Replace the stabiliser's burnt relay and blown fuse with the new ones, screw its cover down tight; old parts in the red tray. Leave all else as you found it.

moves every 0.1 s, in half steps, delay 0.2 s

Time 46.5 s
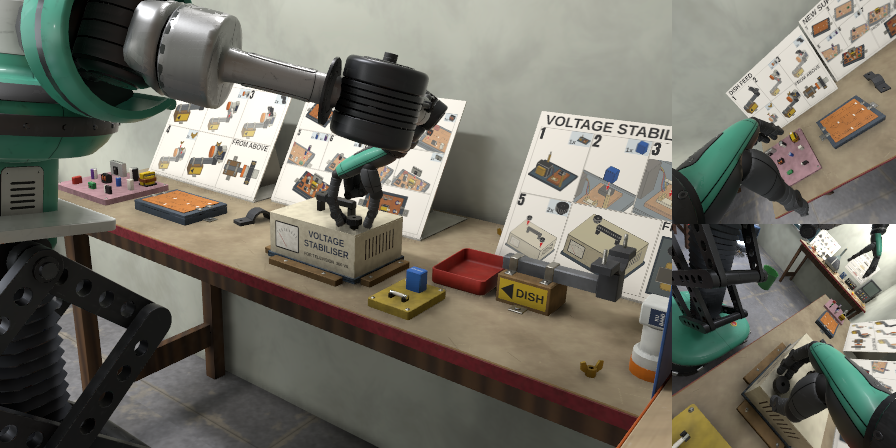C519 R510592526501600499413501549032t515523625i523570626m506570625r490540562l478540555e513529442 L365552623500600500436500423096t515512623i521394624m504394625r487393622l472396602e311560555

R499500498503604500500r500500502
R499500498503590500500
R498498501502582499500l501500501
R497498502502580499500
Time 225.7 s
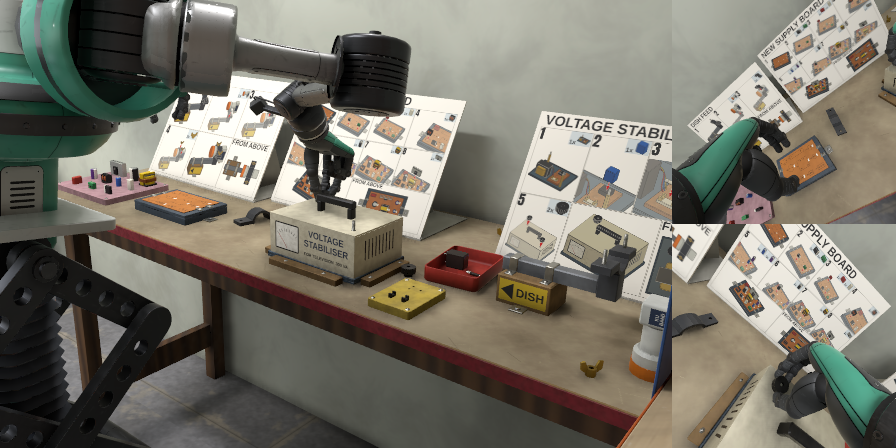C519 R497592567500600500563500577018t513529624i525562626m506562625r490540558l479540553e512525468 L415559602500600500437500423043t515482624i524424626m506424625r490460566l478461560e314516580

R498498501499620498500
R498498501497620500500e437526591
R498498501497620502500t505517495r500501499l500501499e433516589
R498500501497620502500e433492585
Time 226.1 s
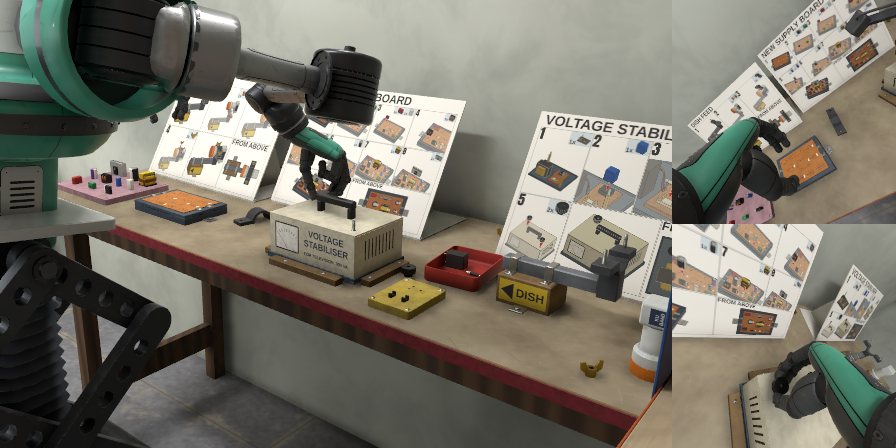C519 R497592568500600501600500505018t513529625i524561626m506561625r490541557l478541552e504531485 L415559602500600500437500423043t515482624i524424626m506424625r490460566l478461560e314516581

R498500501497604500500e440478575
R498498501497582500500
R498498501498552501500
Rt507516495r500501500
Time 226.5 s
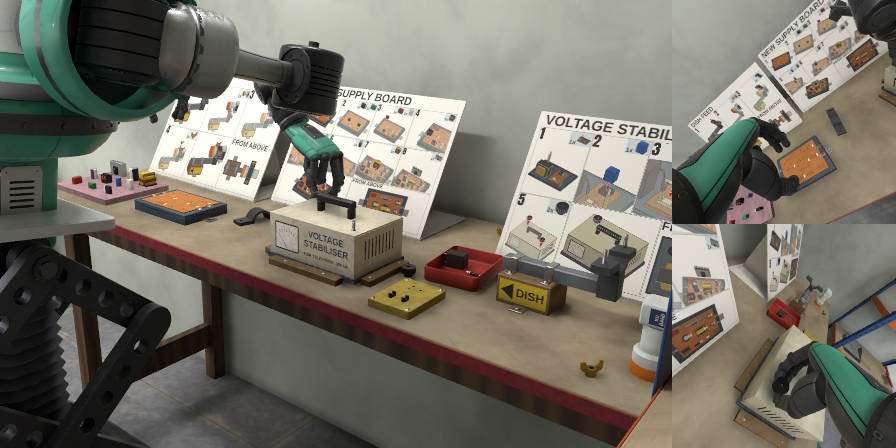C519 R497592568501600500575500434017t512529624i524561626m506562625r490542556l478542551e491531501 L415559602500600500437500423043t515482624i524424626m506424625r490460566l478461560e314516580

hold
hold
R500500500500500500500
hold
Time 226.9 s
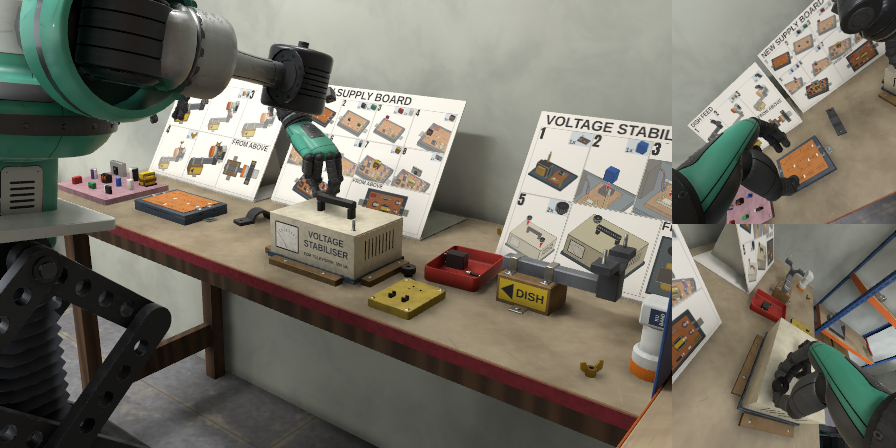C519 R497592568501600500564499423018t513529624i524561626m506562625r490543556l478542551e487531505 L415559602500600500437500423043t515482624i524424626m506424625r490460566l478461560e314516580

hold
hold
R501498502500498503500t505513497i498492498m500495498
R501498502500492503500t502505499i499497499m500498499
R500498503500474503500t500499500i500501500m500501500
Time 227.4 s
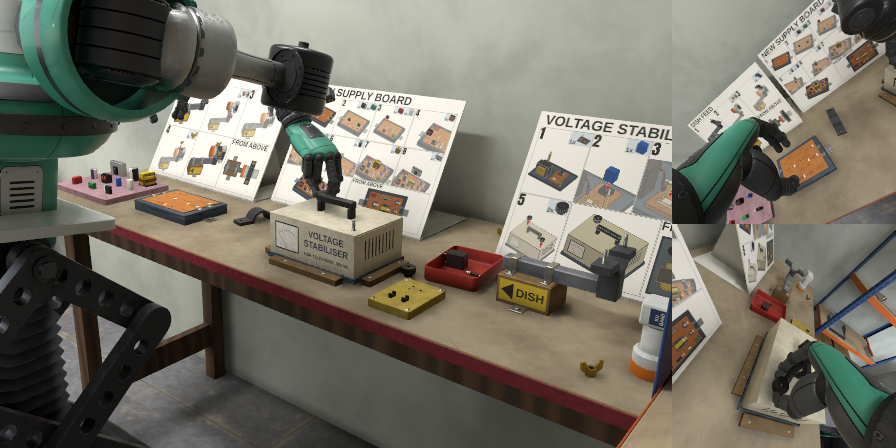C519 R497592568501600500564499423018t514529624i524561626m506562625r490543556l478542551e487531505 L415559602500600500437500423043t515482624i524424626m506424625r490460566l478461560e314516580

R498498501498452501500t500499500m500501500
R500498500498420501500t500498500i500501500m500502500
R500498500498396501500t500498500i500502500m500502500e561474441
R499498498500386500500t500495500i500506500m500505500r500500501l500500501
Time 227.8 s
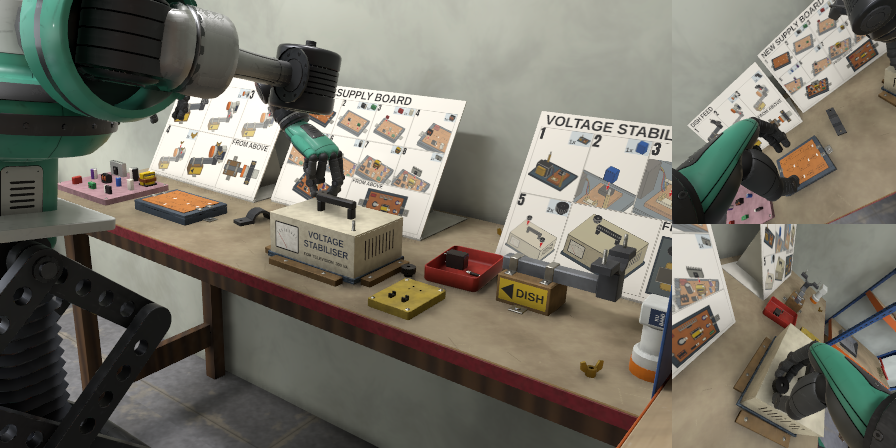C519 R497592568501600500580499441021t514527625i524563626m506564625r490543556l478542551e490531502 L415559602500600500437500423043t515482624i524424626m506424625r490460566l478461560e314516581

R499500498500384500500t501495500i500507500m500506500r500499502l501498503
R499500498500384500500t501497500m500504500r500498506l501497504e557470418
R500500500498384501500t501500500i499502499r500499504l500499504
R500500500498384501500m501500500l500499502
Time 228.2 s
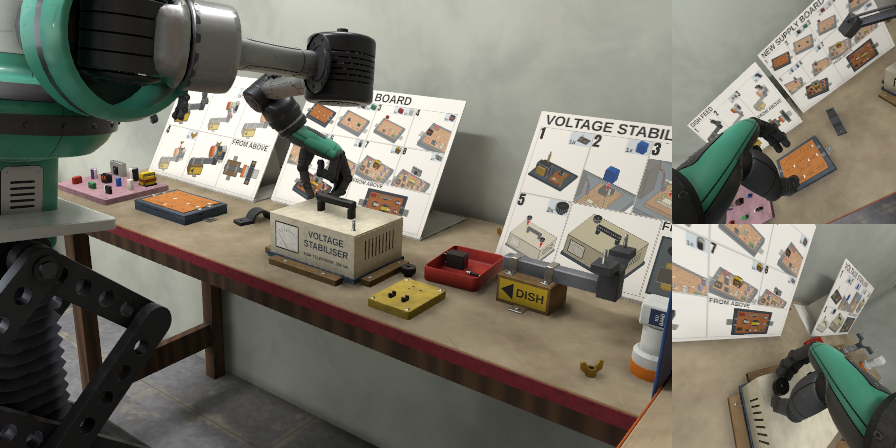C519 R497592568501600500599499517032t514523625i524569626m506569625r490542558l478541553e503526489 L415559602500600500437500423043t515482624i524424626m506424625r490460566l478461560e314516580

R502500499500384500500r500500502l500500502e532480418
R500498497501390502500
R500498497500398503500r500500502l500500502e515468455
R503500500500408503500r500500502
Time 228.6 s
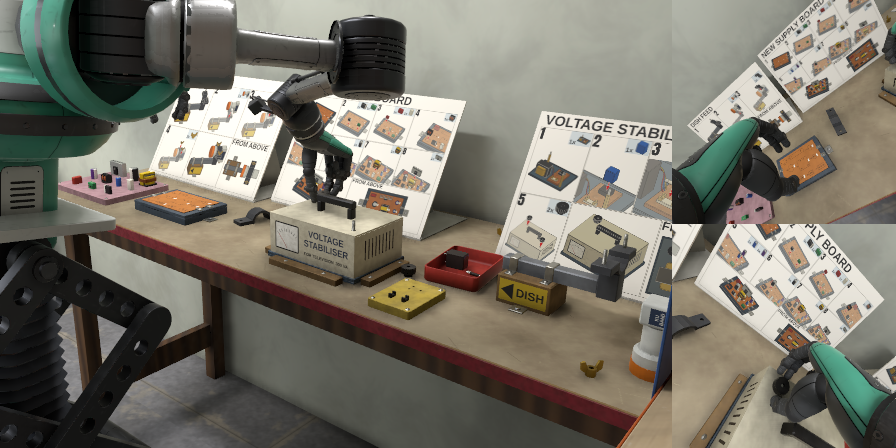C519 R497592568501600499555500584032t514523625i523570625m507570625r490541562l478540556e511521472 L415559602500600500437500423043t515482624i524424626m506424625r490460566l478461560e314516580

R504498502501420502500r500500502l500500502
R502500503501430502500r500500502
R502498503501432502500l501500501
R502498503500430503500r500499501
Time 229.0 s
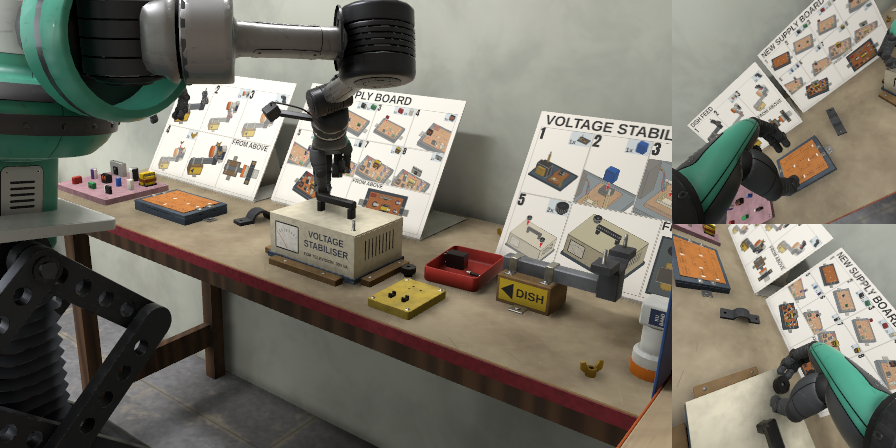C519 R497592567501600499495501600032t514523625i523570625m507570625r490541564l478539558e513516466 L415559602500600500437500423043t515482624i524424626m506424625r490460566l478461560e314516580

R501498502500426503500e490558517
R501498502501420502500e483570527
R502502499501406502500
R500500500500398500500
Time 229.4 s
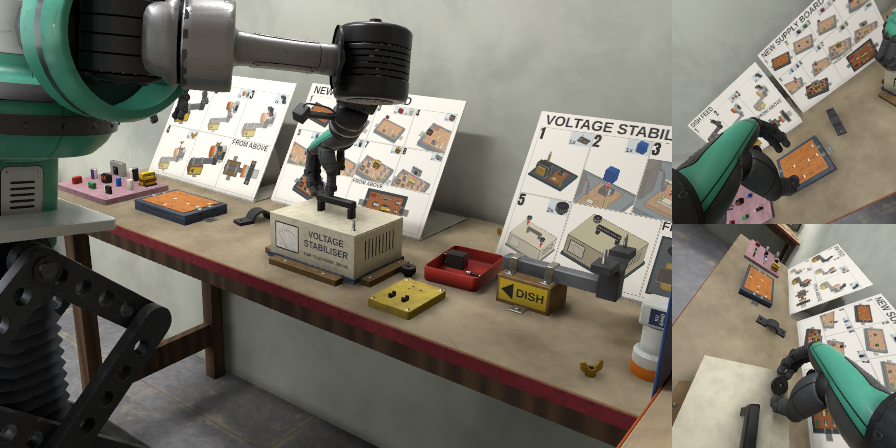C519 R497592568500600499448501585032t514523625i523570625m507570625r490540566l479540559e512522468 L415559602500600500437500423043t515482624i524424626m506424625r490460566l478461560e314516580

R498500501500410500500
R498498501500432500500
R499500498500464500500
R500498500
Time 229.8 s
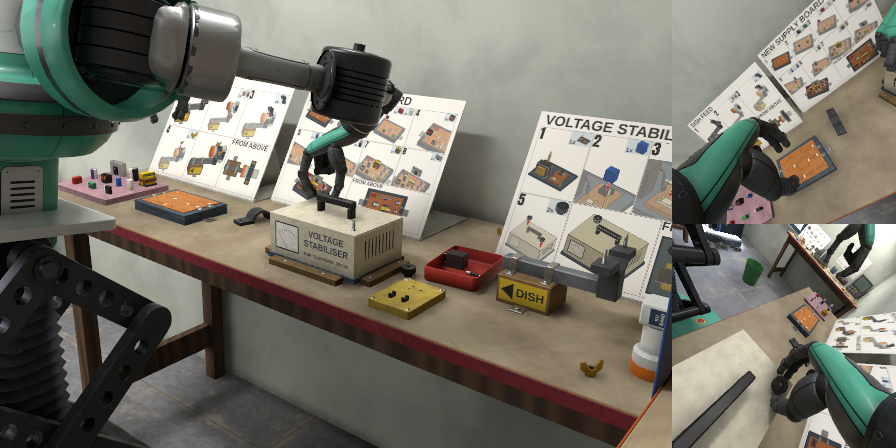C519 R497592568500600500407500537032t514523625i523570625m507570625r490540566l479540559e506530481 L415559602500600500437500423043t515482624i524424626m506424625r490460566l478461560e314516580

R502500499499498498500
hold
hold
R500500500500502500500t501504500i500498500m500496500
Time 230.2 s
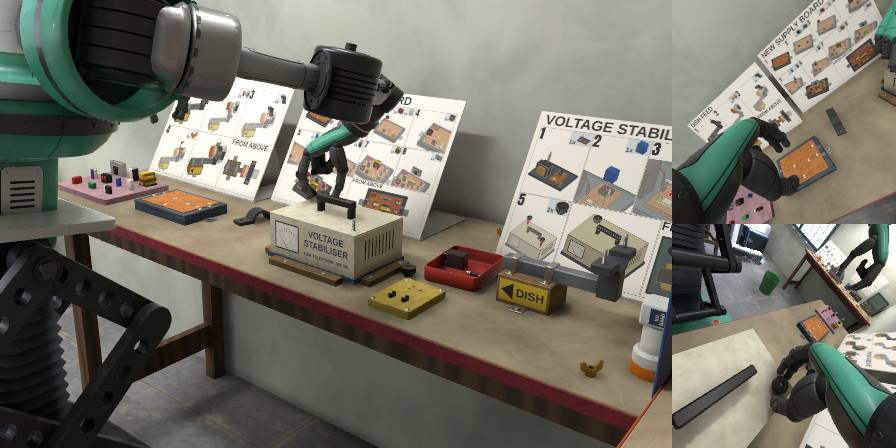C519 R497592568500600500404500527032t514523625i523570625m507570625r490540566l479540559e503530486 L415559602500600500437500423043t515482624i524424626m506424625r490460566l478461560e314516580

R500500500500506500500t501506500i500496500m500495500
R500500500500508500500m500495500
R500500500500512500500t500505500i500496500m500494500
R500500500500522500500t500500499i500496500m500495500
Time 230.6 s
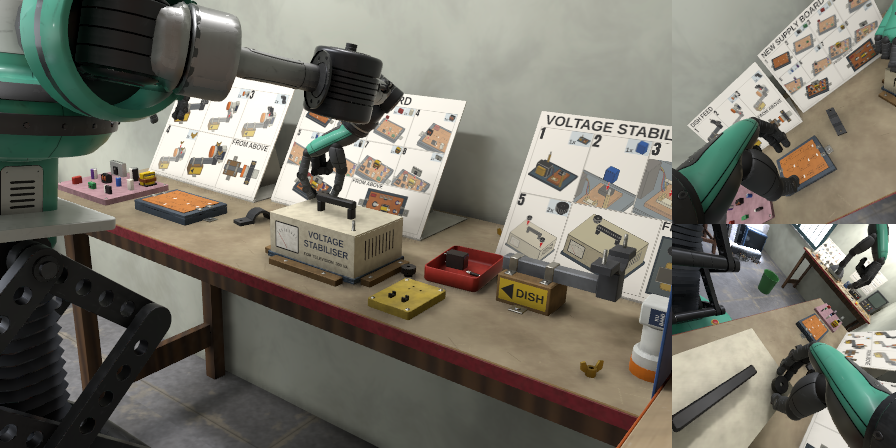C519 R497592568500600500404500529025t515527625i523568625m507566625r490540566l479540559e503530486 L415559602500600500437500423043t515482624i524424626m506424625r490460566l478461560e314516580

R500500500500538500500t500499500i500496501m500494500e521494460
R502500499499570498500i500498500m500500499
R500498497499596498500t501508499m500498499
R500498497502600499500t502514497i499497498m499496498r500500497l500500498e532474421
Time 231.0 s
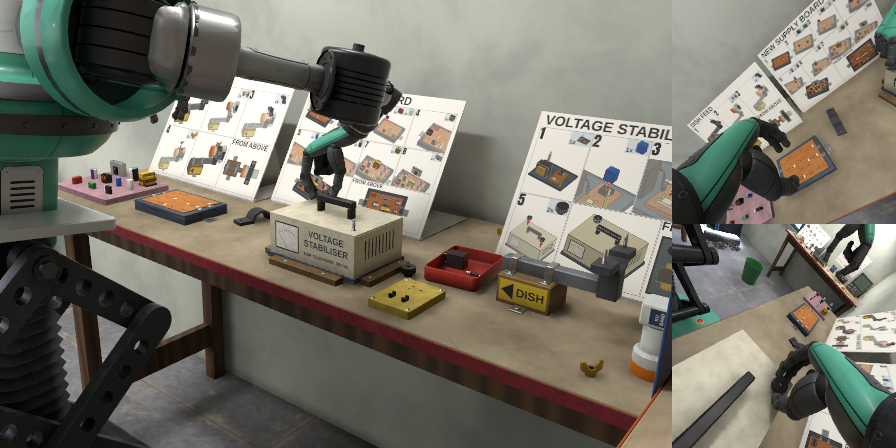C519 R497592569500600500412500548021t514526625i524564626m507561626r490540566l479540559e506530481 L415559602500600500437500423043t515482624i524424626m506424625r490460566l478461560e314516580

R500498497503592500500t502516496i499494498m499492497
R500498500503584500500m499491496r500500497l501500497
R498498501503580500500i499492498m500491496r500500497
R497498500503578500500t501514496r500500497l501501498
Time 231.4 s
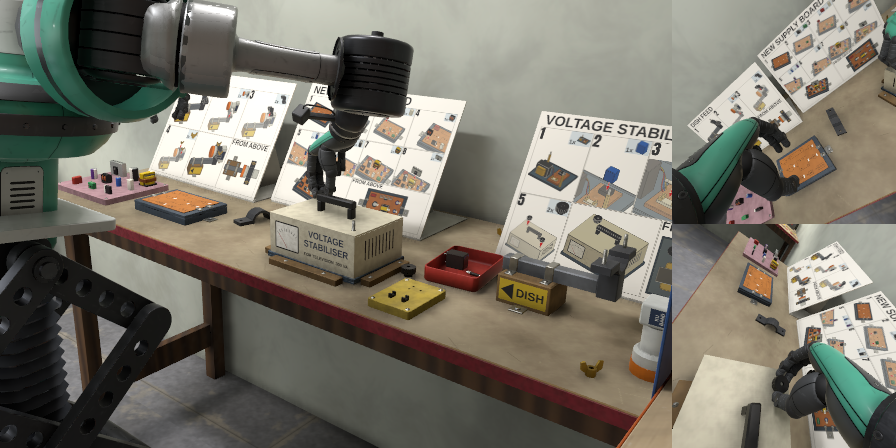C519 R497592568500600499462501592018t515530624i524564625m506562626r490540563l479540557e512525467 L415559602500600500437500423043t515482624i524424626m506424625r490460566l478461560e314516580

R497498500501578502500i499494498m500492497r500500497l500500498
R498498501500586500500
R498496501500598500500r500501497l500500498
R498496501502608499500
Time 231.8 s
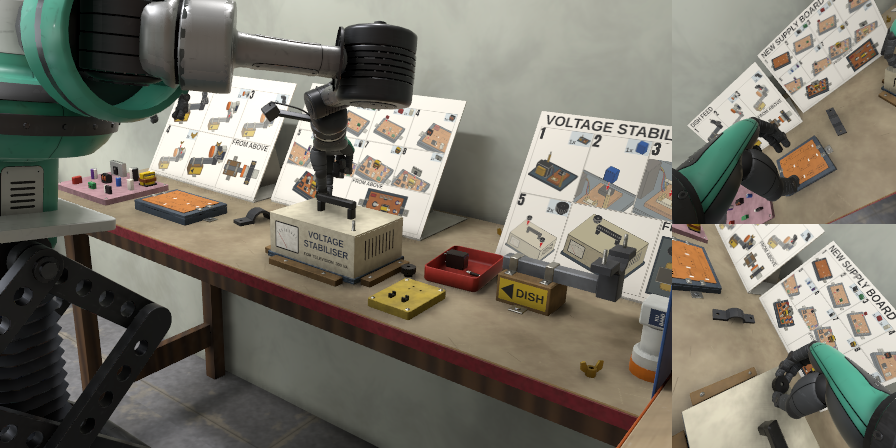C519 R497592567499600499515501599018t514530624i524563625m506562625r490540560l479540555e513522464 L415559602500600500437500423043t515482624i524424626m506424625r490460566l478461560e314516581

R498496501502614499500e475524572
R498496501500618500500t503515496r499501498l500501498
R500496503499620498500
R500496503497620500500e444526597
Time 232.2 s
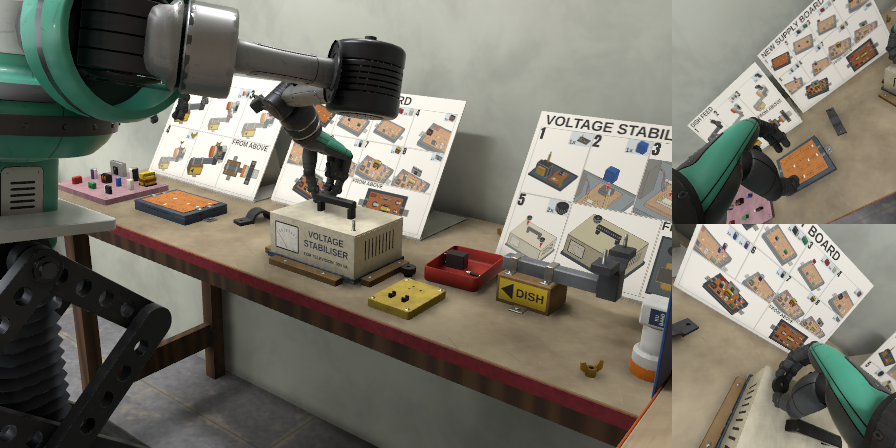C519 R497592567499600500579500561018t513529624i524563625m507562626r491541558l479540553e510527472 L415559602500600500437500423043t515482624i524424626m506424625r490460566l478461560e314516581

R498496501497620500500r500502499l500501499
R498496501498620501500e432516588
R498498501498620501500e433492585
R498498501497602500500e442474573
